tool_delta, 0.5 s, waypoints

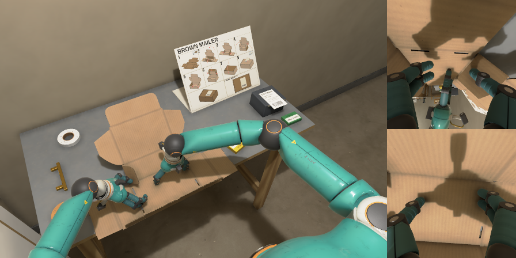R -79 910 605, -12 97 19, 79 -2 61, 102, tips 0 -61 145, 12 57 147, -12 60 145. L -194 886 520, 45 77 46, -62 -10 78, 67, tips 0 43 141, 12 -41 143, -12 -41 143. Base. Camera 930, 1 74 68, 100 -1 0

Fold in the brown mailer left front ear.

R495502516499499500496t500503500i500500500m500497502 L562453407512495491499t500499501i500500500m500500500 B500500500
